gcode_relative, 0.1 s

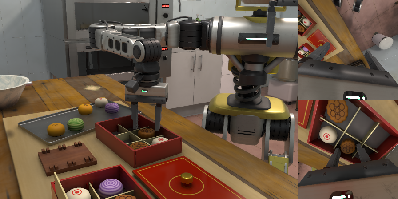R 354 -283 63, 0 0 -100, 8 -100 0, 51. L 398 68 312, 0 0 -100, 0 100 0, 110. Base. Camera 1115 -53 386, -92 -27 -30, -28 96 1

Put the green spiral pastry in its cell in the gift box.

T1 G91 G1 X0.1 Y-10.2 Z14.1 A0.0 B0.0 C0.0 S57.5
